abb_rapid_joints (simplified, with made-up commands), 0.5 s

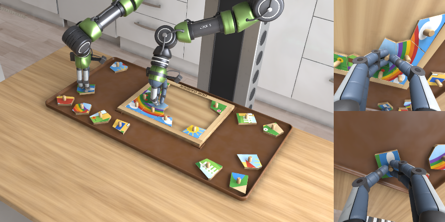R joints 14 9 62 -27 -100 -42, 416 -356 36, 0 0 -100, 86 51 0, 1, tips 0 -10 146, 12 9 147, -12 7 147. L joints -55 2 72 -39 -62 -99, 355 -71 40, -4 -1 -100, 98 19 -4, 0, tips 0 8 146, 12 -10 147, -12 -9 147. Torso joints 779. Base. Camera 1420 594 963, -68 -40 -61, -53 85 4
T_ROB_R: MoveAbsJ [14.1,8.8,62.3,-27.2,-100.4,-42.4], v10, fine, tool0;
T_ROB_R: g_MoveTo 1.5;
T_ROB_R: Set_thumb [0.0,-10.2,145.7];
T_ROB_R: Set_index [11.5,9.3,146.9];
T_ROB_R: Set_middle [-11.5,7.5,146.9];
T_ROB_L: MoveAbsJ [-54.8,2.1,71.8,-38.9,-62.4,-99.3], v10, fine, tool0;
T_ROB_L: g_MoveTo 0.0;
T_ROB_L: Set_thumb [0.0,7.6,145.6];
T_ROB_L: Set_index [11.5,-9.5,147.1];
T_ROB_L: Set_middle [-11.5,-9.3,147.1];
Set_torso [779.3];
Set_base [0.0,0.0,0.0];

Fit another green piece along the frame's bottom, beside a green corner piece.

T_ROB_R: MoveAbsJ [14.2,6.2,72.6,-28.2,-107.3,-46.2], v100, fine, tool0;
T_ROB_R: g_MoveTo 0.4;
T_ROB_R: Set_thumb [0.0,-5.8,145.0];
T_ROB_R: Set_index [11.5,5.5,146.1];
T_ROB_R: Set_middle [-11.5,4.6,146.3];
T_ROB_L: MoveAbsJ [-54.7,2.5,71.1,-39.0,-62.1,-99.1], v10, fine, tool0;
T_ROB_L: Set_thumb [0.0,3.9,144.3];
T_ROB_L: Set_index [11.5,-6.6,146.2];
T_ROB_L: Set_middle [-11.5,-6.3,146.4];
